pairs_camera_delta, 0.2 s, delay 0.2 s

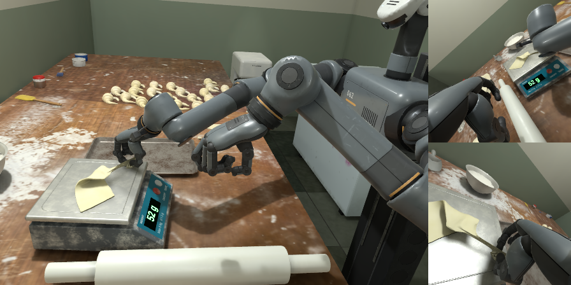R -242 62 922, -10 88 46, -83 -33 46, 0, tips 16 34 107, 24 50 108, 6 45 63, -13 42 57. L 15 63 623, -7 90 44, 99 2 13, 20, tips 17 -21 108, 26 -71 109, 6 -44 75, -13 -40 66. Camera 590, 7 -90 -44

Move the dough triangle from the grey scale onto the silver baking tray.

R: position x=+1 y=-15 z=-9 rotation rx=-0.3 ry=-0.3 rz=+0.0 grip=+1 thumb thumb_x=+2 thumb_y=+7 thumb_z=-3 index index_x=-1 index_y=-7 index_z=-5 middle middle_x=+0 middle_y=+0 middle_z=+0 ring ring_x=+0 ring_y=+0 ring_z=+0 | L: position x=+0 y=+0 z=+0 grip=+1 thumb thumb_x=+0 thumb_y=+0 thumb_z=+0 index index_x=+0 index_y=+0 index_z=+0 middle middle_x=+0 middle_y=+0 middle_z=+0 ring ring_x=+0 ring_y=+0 ring_z=+0
